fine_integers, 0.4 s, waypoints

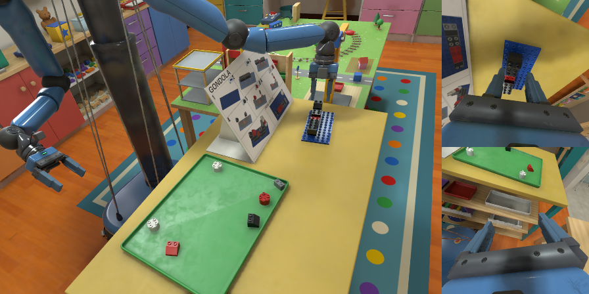R 417 -38 84, 33 78 -53, 92 -15 35, 94. L 53 792 94, 25 -7 -97, 28 96 1, 44. Base. Camera 1035 550 709, -76 -12 -64, -6 99 -12
41702,-3829,8450,-17277,-17769,-12790,9400,5315,79247,9405,4059,28523,-446,4359,0,0,0

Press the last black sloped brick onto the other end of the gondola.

41726,-3841,8420,-17275,-17764,-12790,9400,17444,82572,15622,-1083,29030,932,4059,-2,-5,-5
